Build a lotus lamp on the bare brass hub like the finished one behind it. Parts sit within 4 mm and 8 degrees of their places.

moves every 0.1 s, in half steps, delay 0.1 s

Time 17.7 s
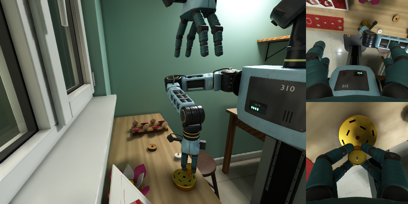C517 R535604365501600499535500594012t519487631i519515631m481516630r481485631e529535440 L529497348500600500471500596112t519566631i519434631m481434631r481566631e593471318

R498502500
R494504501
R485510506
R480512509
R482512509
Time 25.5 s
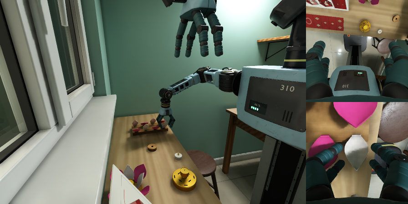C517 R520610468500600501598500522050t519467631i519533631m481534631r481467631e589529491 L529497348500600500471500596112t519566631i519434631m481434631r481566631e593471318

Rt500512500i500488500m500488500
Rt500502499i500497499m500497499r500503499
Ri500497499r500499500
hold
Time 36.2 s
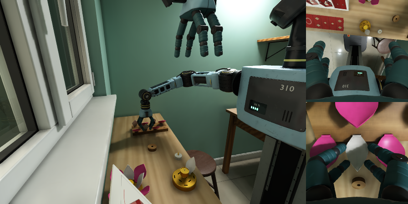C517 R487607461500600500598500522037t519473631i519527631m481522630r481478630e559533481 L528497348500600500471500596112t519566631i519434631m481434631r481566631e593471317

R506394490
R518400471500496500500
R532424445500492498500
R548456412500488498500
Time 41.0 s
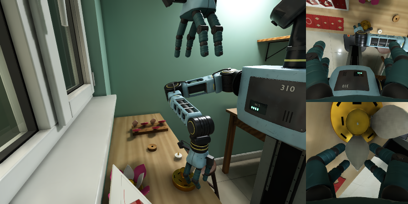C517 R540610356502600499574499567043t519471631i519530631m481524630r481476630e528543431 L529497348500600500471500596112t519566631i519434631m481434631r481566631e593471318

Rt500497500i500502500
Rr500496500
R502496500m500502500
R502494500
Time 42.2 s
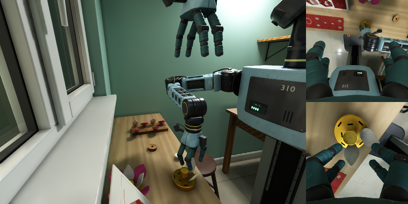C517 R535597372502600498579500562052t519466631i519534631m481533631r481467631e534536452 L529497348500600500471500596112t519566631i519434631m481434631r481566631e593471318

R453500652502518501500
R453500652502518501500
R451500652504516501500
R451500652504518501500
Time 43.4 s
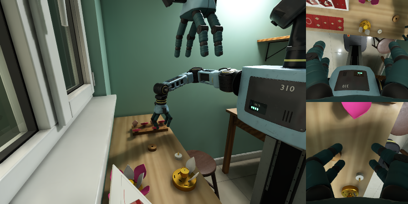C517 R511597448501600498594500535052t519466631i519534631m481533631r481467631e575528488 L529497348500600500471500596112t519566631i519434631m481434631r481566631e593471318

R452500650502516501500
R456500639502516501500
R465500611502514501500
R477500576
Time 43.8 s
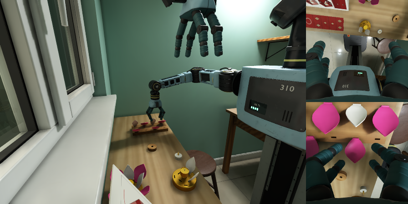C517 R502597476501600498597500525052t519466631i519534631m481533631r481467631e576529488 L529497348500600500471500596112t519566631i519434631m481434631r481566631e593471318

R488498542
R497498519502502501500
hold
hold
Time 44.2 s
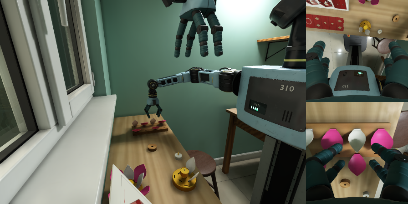C517 R499597484500600499598500522052t519466631i519534631m481533631r481467631e575529488 L529497348500600500471500596112t519566631i519434631m481434631r481566631e593471317

hold
hold
R501514498
R501530498502500500500
R504548499
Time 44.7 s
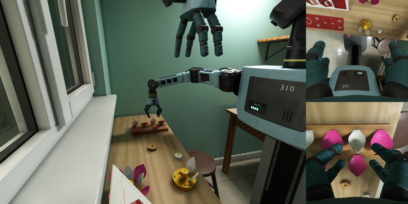C517 R499598484500600499598500522052t519466631i519534631m481533631r481467631e574529488 L529497348500600500471500596112t519566631i519434631m481434631r481566631e593471318

R504558499
R504552499
R504538499
R502520500500500502500
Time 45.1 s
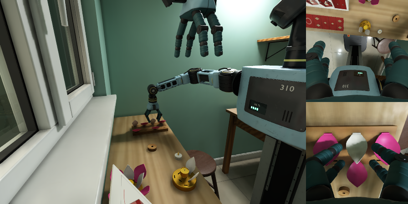C517 R499608484501600500598499522052t519466631i519534631m481533631r481467631e572530487 L529497348500600500471500596112t519566631i519434631m481434631r481566631e593471318

hold
hold
hold
Rt500506500i500494500m500494500r500506500
Rt500512500i500488500m500488500r500512500
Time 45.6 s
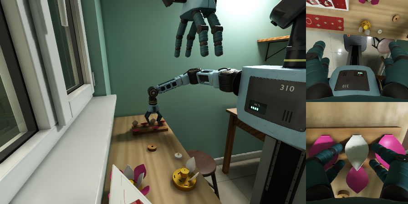C517 R499610484500600500598500522052t519466631i519534631m481533631r481467631e572530487 L529497348500600500471500596112t519566631i519434631m481434631r481566631e593471318

Rt500512500i500488500m500488500r500512500
R503498497t500502499i500496499m500497499r500503499
hold
Rm500503500r500497500
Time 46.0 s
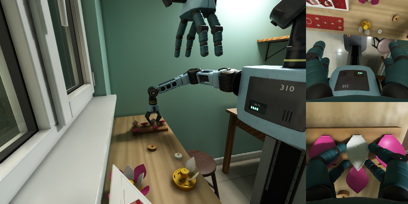C517 R499610484500600500598500522039t519473631i519528632m481523631r481476631e572530487 L529497348500600500471500596112t519566631i519434631m481434631r481566631e593471318

Rt500503500i500496499m500499500r500501500
hold
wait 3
R502478500
R503456497500498500500
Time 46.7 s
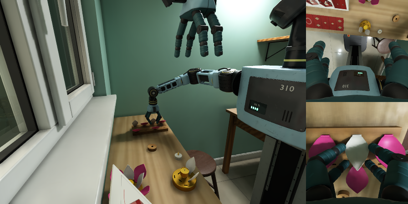C517 R499610484500600500598500522040t519472631i519528631m481524630r481476630e573530487 L529497348500600500471500596112t519566631i519434631m481434631r481566631e593471317

R503428489500490500500
R508414473500476500500
R513430443500444500500
R520460413500414500500
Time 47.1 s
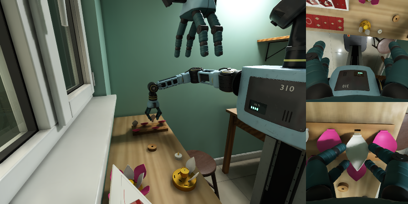C517 R500598481499600500595501531039t519473631i519528631m481523630r481476630e576528488 L529497348500600500471500596112t519566631i519434631m481434631r481566631e593471317

R524484389500388498500
R529496375501376498500
R530498369500368498500
R531500367500366500500
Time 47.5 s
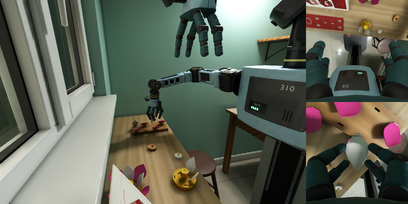C517 R503595463500600501557499582038t519473631i519528631m481523630r481476630e574528488 L529497348500600500471500596112t519566631i519434631m481434631r481566631e593471318

R531500365498366499500
R531500365500366498500
R531500365500366498500
R531498367500366500500e437510470
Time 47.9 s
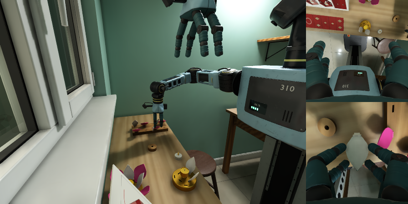C517 R508595440500600501480499598038t519473631i519528631m481523630r481476630e567530485 L529497348500600500471500596112t519566631i519434631m481434631r481566631e593471318

R531498367498368500500e431506463
R531498367498368499500e427504454
R529498367498368500500
R530500369500368500500
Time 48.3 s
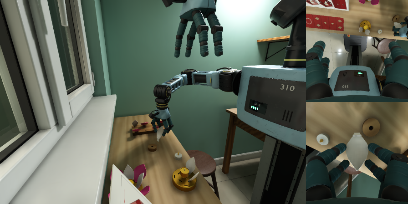C517 R512595416499600501415499553038t519473631i519528631m481523630r481476630e554531477 L529497348500600500471500596112t519566631i519434631m481434631r481566631e593470318

R529500367500368500500
R530506369498368500500
R529526375498376499500e431514412
R526548389498388499500e442518413
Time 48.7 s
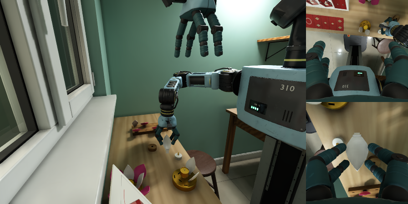C517 R517596394499600500403499476038t519473631i519528631m481523630r481476630e540534463 L529497348500600500471500596112t519566631i519434631m481434631r481566631e593470318

R521554419498418500500
R514546449498448500500
R506528476498476500500
R504512491
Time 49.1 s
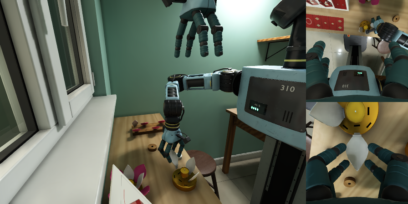C517 R519604380500600500424499435038t519473631i519528631m481523630r481476630e535537454 L528497348500600500471500596112t519566631i519434631m481434631r481566631e593471318

hold
hold
R502500500
hold
hold
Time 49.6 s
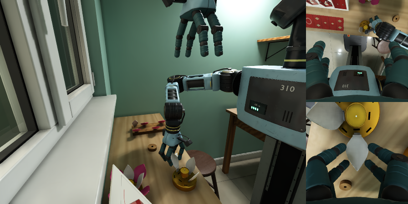C517 R519605380500600499425499433038t519473631i519528631m481523630r481476630e535537454 L529497348500600500471500596112t519566631i519434631m481434631r481566631e593471318

R507500494502500501500
R510502491505498503500
R510504489505498503500
R508504492
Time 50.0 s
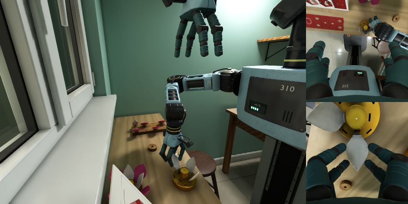C517 R520606379498600501426499433038t519473631i519528631m481523630r481476630e534537452 L529497348500600500471500596112t519566631i519434631m481434631r481566631e593471318

R507506494
R505510497
R504516499
R502518500
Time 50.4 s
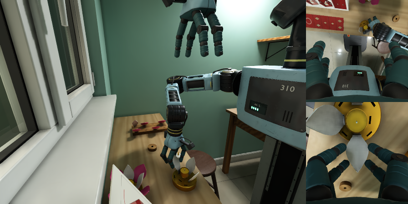C517 R521608378498600501426500433036t519474631i519526631m481523630r481476630e534538451 L529497348500600500471500596112t519566631i519434631m481434631r481566631e593471318

R502516500t500502500i500496500m500499500r500501500
R502512500t500502500m500498500r500502500
Rt500504501i500496501m500497501r500503501
Rt500502500i500498500m500498500r500502500
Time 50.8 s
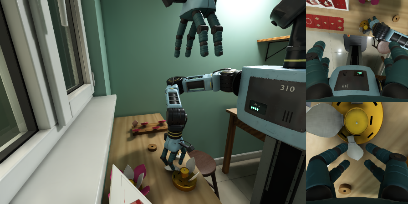C517 R521610378498600501426500433029t519477631i519522631m481522631r481478631e534539451 L529497348500600500471500596112t519566631i519434631m481434631r481566631e593471318

R503500497i500500501m500500501r500500501
Rt500501500i500499500m500499500r500501500
hold
Rm500499500
R502494500
R502488500
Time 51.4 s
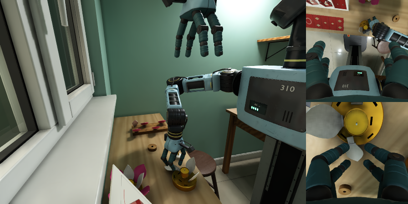C517 R521610378498600501426500433026t519479631i519521631m481521631r481479631e533539451 L529497348500600500471500596112t519566631i519434631m481434631r481566631e593471318

R502482500
R502476500
R500476500
R499482502
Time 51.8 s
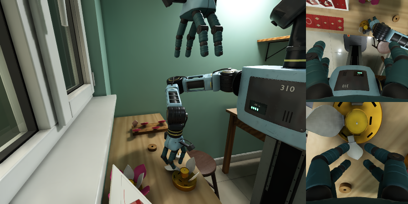C517 R521607378498600501426499433026t519479631i519521631m481521631r481479631e534538452 L529497348500600500471500596112t519566631i519434631m481434631r481566631e593471318

R495488505
R494492508
R494494508
hold
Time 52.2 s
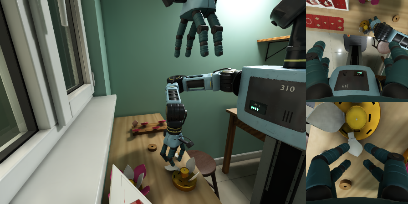C517 R520605379498600501426499433026t519479631i519521631m481521631r481479631e534537453 L529497348500600500471500596112t519566631i519434631m481434631r481566631e593471318

hold
R502498500
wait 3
R502500500
hold
hold
R502500500
hold
R502500500502500500500
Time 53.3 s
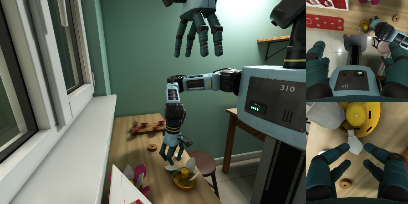C517 R519605380498600501426500433026t519479631i519521631m481521631r481479631e534537453 L529497348500600500471500596112t519566631i519434631m481434631r481566631e593471318

hold
hold
hold
R502480508500508500500t500488500i500512500m500512500r500488500
R503462520500522500500t500479500i500521500m500521500r500479500
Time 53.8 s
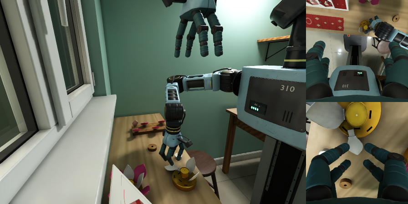C517 R519605380499600502426500433026t519479631i519521631m481521631r481479631e534537453 L529497348500600500471500596112t519566631i519434631m481434631r481566631e593471318

R500452551500552500500i500519500
R499454581500582500500
R496470608500608500500
R497486622500622500500
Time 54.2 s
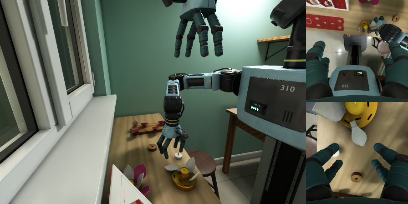C517 R519598390499600502408500462065t519459631i519540631m481540631r481460631e541534464 L529497348500600500471500596112t519566631i519434631m481434631r481566631e593471318

R497496630500630500500
R495498633500634500500
R495498633500634500500
R497498632502634500500
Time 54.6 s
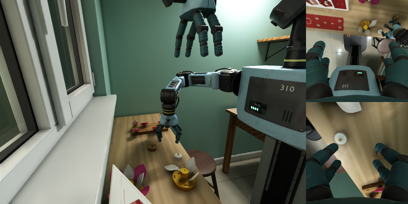C517 R518597410500600501404500529067t519458631i519541631m481541631r481459631e553532476 L529497348500600500471500596112t519566631i519434631m481434631r481566631e593471318

R497498632502634500500
R495498631502634500500
R495498633502632500500
R495498633502632501500e580490526 Le497502503
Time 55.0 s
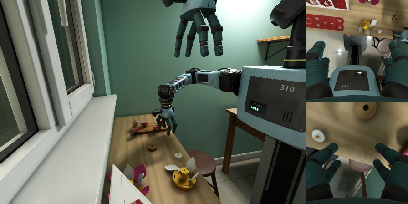C517 R518597436501600500464501593067t519458631i519541631m481541631r481459631e574528488 L529497348500600500471500596112t519566631i519434631m481434631r481566631e593471318

R497498632502634501500e573494519
R497500630502634501500e563498513
R497500630502634500500e549496509
R495498631502632501500e543496506
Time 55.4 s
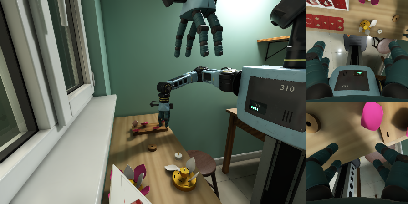C517 R517597459501600499543500590067t519458631i519541631m481541631r481459631e586527490 L529497348500600500471500596112t519566631i519434631m481434631r481566631e593471318

R495498625502624501500e530498503
R497498612502612501500e517500502
R499498581502582500500
R500498549502552500500
